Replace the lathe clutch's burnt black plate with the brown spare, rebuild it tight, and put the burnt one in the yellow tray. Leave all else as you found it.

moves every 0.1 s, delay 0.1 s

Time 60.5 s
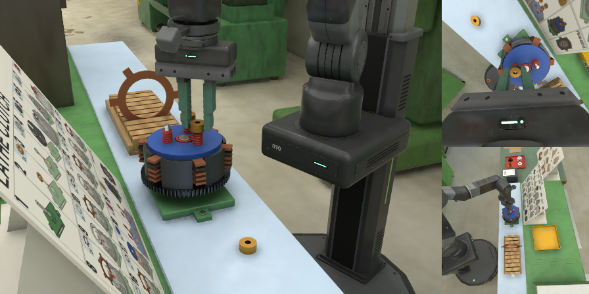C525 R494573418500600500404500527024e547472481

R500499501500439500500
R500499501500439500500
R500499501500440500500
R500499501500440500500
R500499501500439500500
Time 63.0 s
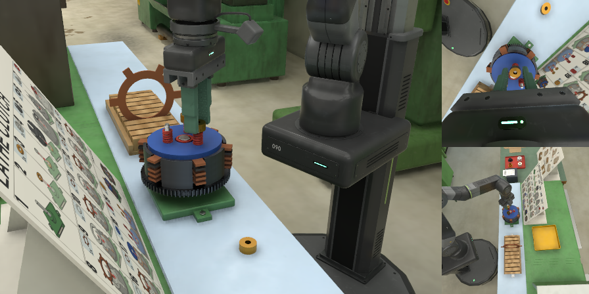C525 R494573418500600500449500414031e547472481

R500499501500560500500
R501499501500561500500
R501500501500561500500
R501500501500560500500
R500499501500560500500
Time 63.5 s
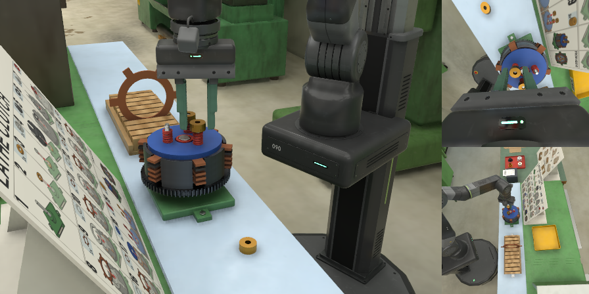C525 R493573418500600500400500508031e547472481

R500499501500560500500
R501499501500561500500
R501499501500561500500
R501499501500560500500
R500500501500560500500
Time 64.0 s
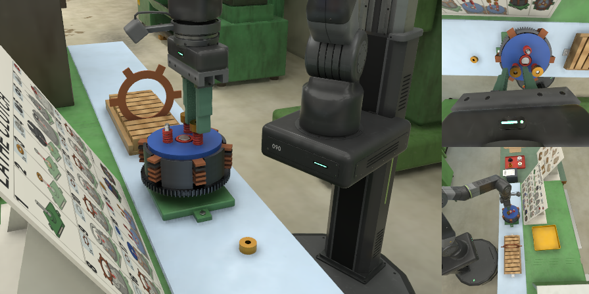C525 R494573418500600500464500593031e547472481

R500500501500561500500
R500499501499561500500
R501499501499560500500
R501499502500560500500
R501499501500561500500
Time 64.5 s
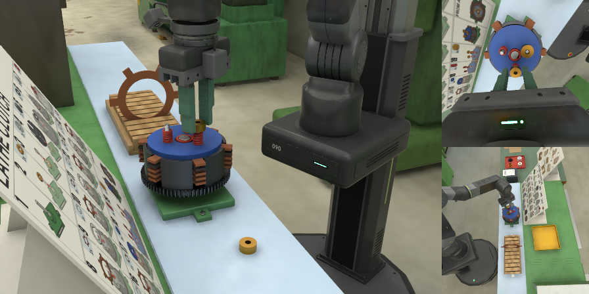C525 R493573418500600500560500580031e547472481

R500499501500561500500
R500499501500560500500
R500499501500556500486
R501499501500536501500
hold
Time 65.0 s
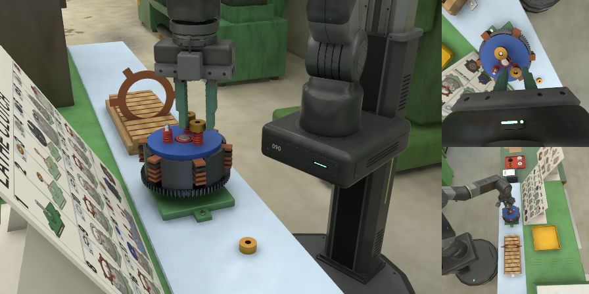C525 R493573418500600500597500476029e547473481

hold
R500500501500496500500
R500500501500477500492
R500500501500456500500
R500500501500445500500
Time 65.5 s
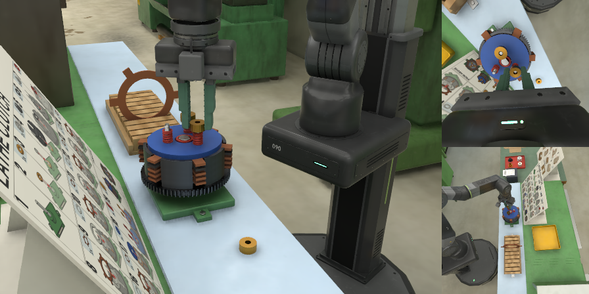C525 R494573418500600500600500495024e547472481

R500500501500443500500
R500499501500443500500
R500499501500444500500
R500500501500444500500
R500500501500443500500
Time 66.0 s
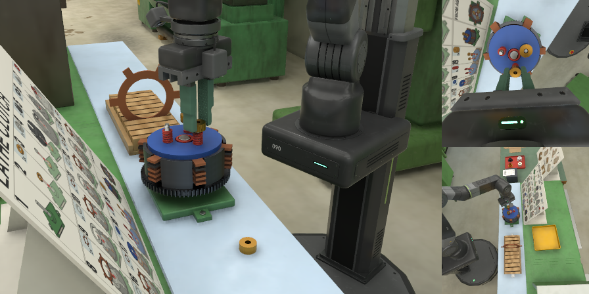C525 R494572418500600500555500584024e547472481

R500500501500443500500
R500500501500444500500
R500500501500444500500
R500500501500443500500
R500500501500443500500
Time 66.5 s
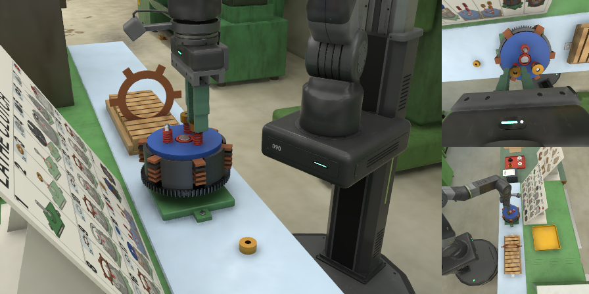C525 R494572418500600500455500589024e547472481

R500500501500443500500
R500500501500444500500
R500500501500444500500
R500500501500443500500
R500499501500443500500
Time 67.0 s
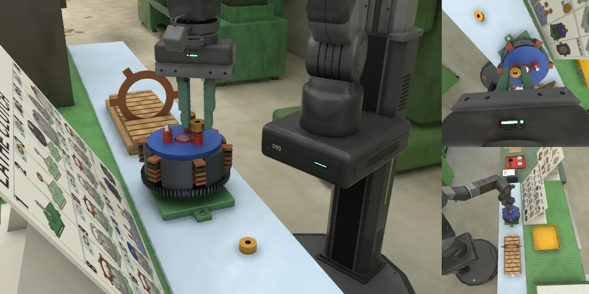C525 R493572418500600500401500516024e547472481

R501500501500443500500
R501500501500444501500
R500499501500444501500
R500499501500447500500
R500499501500466500500
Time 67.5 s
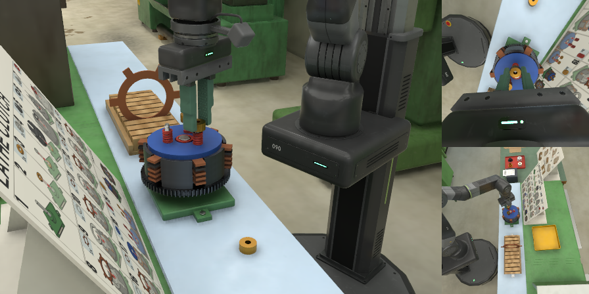C525 R493572418500600500445500416024e547472481

hold
hold
hold
R501490501
R502483500500502500500
R506484495500510500500
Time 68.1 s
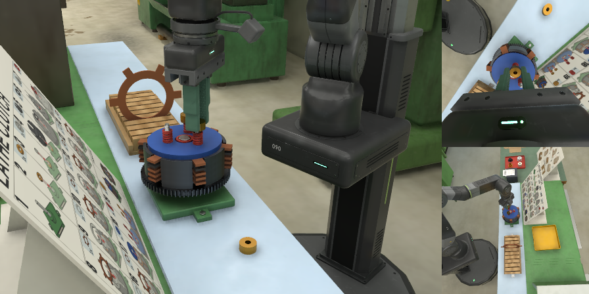C525 R493571418500600500463500407024e548472482

R510491488500519500500
R516498480500531500500
R521501473499540500500
R523506470499546500500
R524513470500548500500
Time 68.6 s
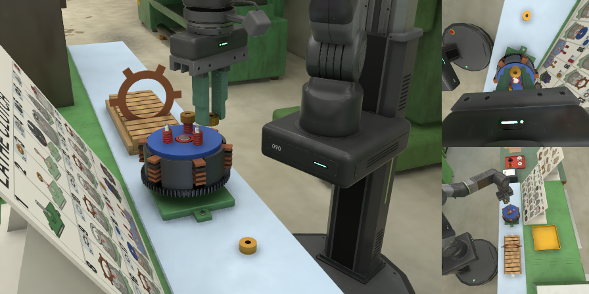C525 R500567410500600500427500432024e550473479

R523527471500545499500
R521541474499541499500
R517549480499534500500
R513550486499525500500
R508545492500515500500
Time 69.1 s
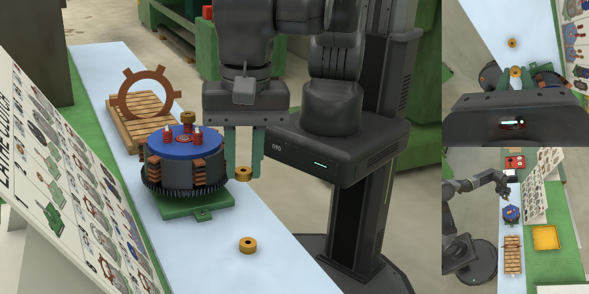C525 R511584395500600500400500503024e551480465

R503537497500507500500
R500527500
R500518502499500500512
R500508502
hold
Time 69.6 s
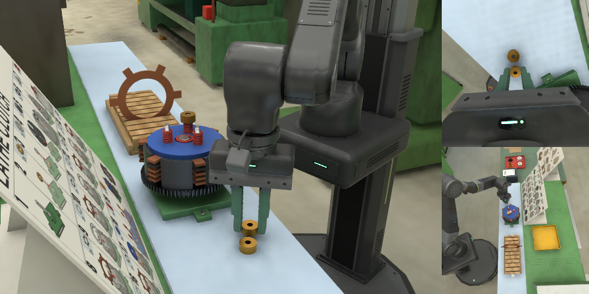C525 R513603392500600500401500517024e549487456

R500500501
hold
hold
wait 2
R500486501
R500473502500501500500
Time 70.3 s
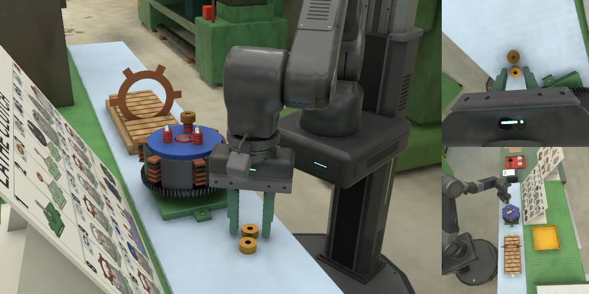C525 R513604392500600500401500517036e549487455

R498463505500506500500
R495458509500512500500
R491451515500523500500
R487448521500533500500
R483455526500541500500
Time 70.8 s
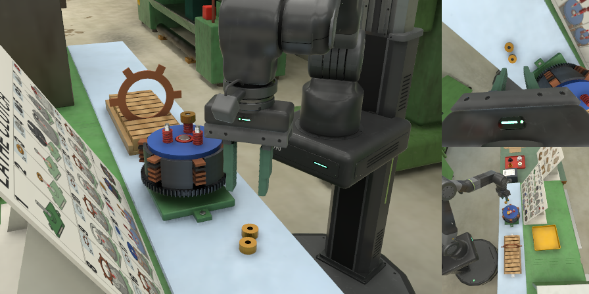C525 R511584396500600500406500535036e551479466

R481467530500547500500
R480479532500550500500
R480488532500550500500
R481494532501550500500
R481496531500550500500
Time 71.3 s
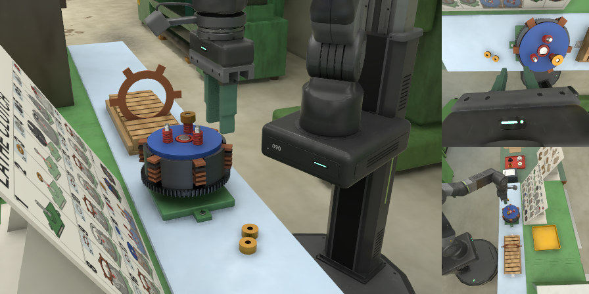C525 R501568411500600500465500594036e551472480

R481497530500549500500
R482497529500547500500
R485498525500540500500
R488500520500531500500
R492506513500520500500
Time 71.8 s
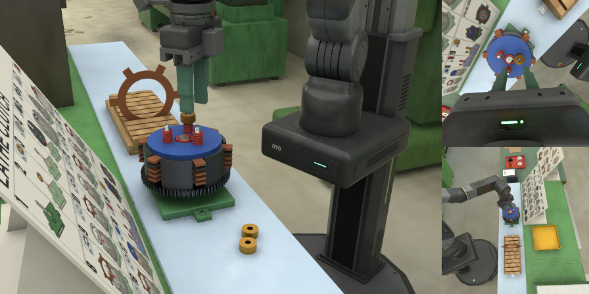C525 R492567425500600500543500590036e549470488

R496511507500511500500
R499514503
R500514502501501500475
R501509501
R501503501500500501500
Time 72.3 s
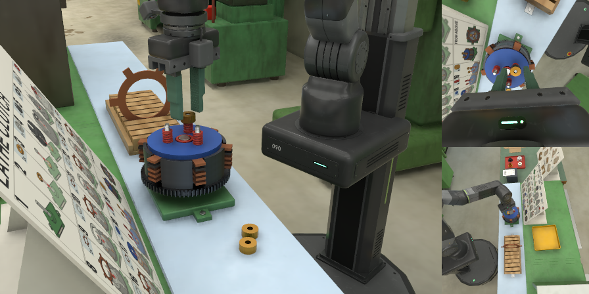C525 R489573430500600500566500575036e547470487

hold
hold
hold
R500500501499477500500
R500499501499453500500
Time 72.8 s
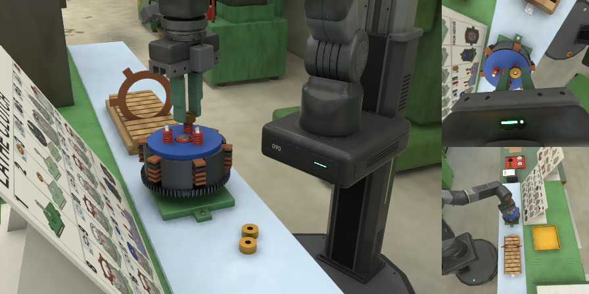C525 R489574430500600500563500577024e547470487

R501499501500444500500
R501499501500443500500
R501499501500443500500
R501499501500443500500
R501499502500443500500
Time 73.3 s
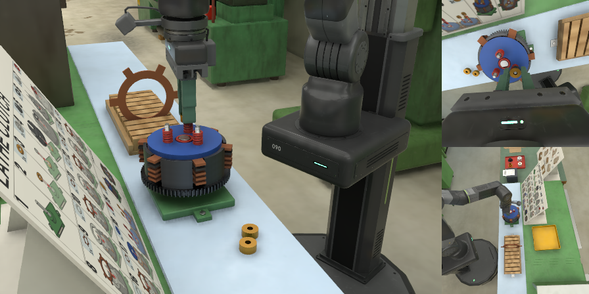C525 R489573429500600500466500594024e547470487

R501499502500443500500
R501499502500444500500
R500499502500444500500
R500499502500443500500
R500499502500443500500
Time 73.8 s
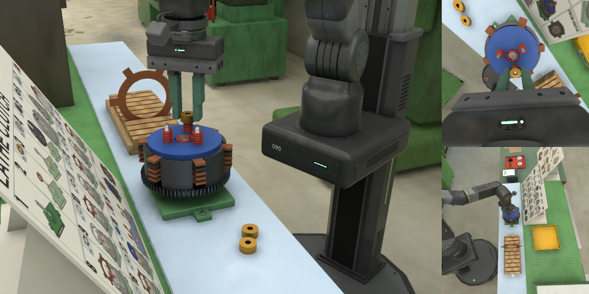C525 R489573429500600500404500528024e547470487

R500499502500443500500
R500499502500444500500
R500499502500444500500
R499499502501443500500
R499499502501443500500
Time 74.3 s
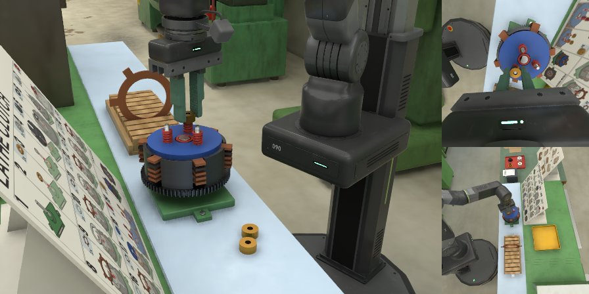C525 R489573429500600499428500431024e547470487

R499499502500444500500
R499500502500444500500
R499499501500443501500
R499499501500444501500
R499499501500448500510
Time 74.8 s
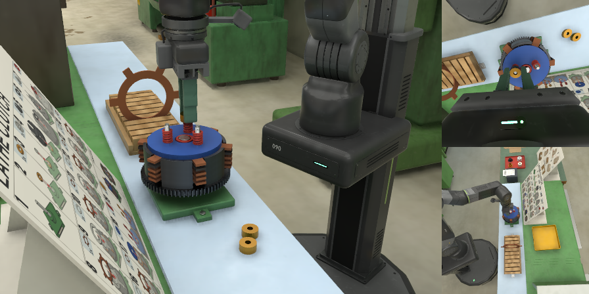C525 R489573429500600500524500403024e547470487

R499500501500467500507
R499500501500487501500
hold
hold
hold
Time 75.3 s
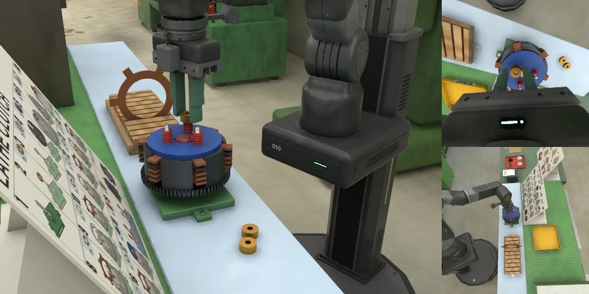C525 R489574430500600500569500427031e547470487

hold
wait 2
R501499501500525500500
R501499501500550500500
R500499500500559500500
R500499500500560500500
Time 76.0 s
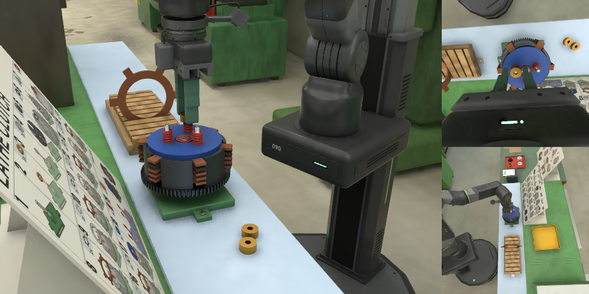C525 R489573430500600500528500404031e547470487

R500499501500561500500
R501499501500561500500
R501499501500560500500
R501500501500560500500
R500500501500561500500
